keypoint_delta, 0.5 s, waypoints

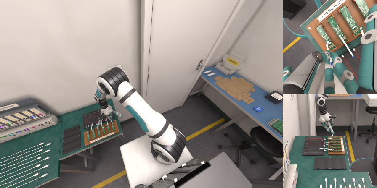R -282 840 396, 11 96 -26, -39 28 88, 0, tips 0 -7 148, 106 -34 136, 6 4 151, -6 5 151, -102 -33 138. Base. Camera 1731, 0 77 63, 100 0 0

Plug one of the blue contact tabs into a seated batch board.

R484559535510489476500500498t500493499i508497493m502507496r498507496l490496491 B500500500
